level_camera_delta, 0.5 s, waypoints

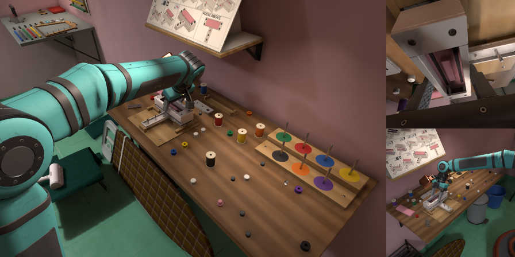R -95 532 803, -32 87 38, -77 0 -64, 57. Camera 588, -2 63 78, 100 3 0

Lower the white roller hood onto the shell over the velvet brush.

R502505499500499500490
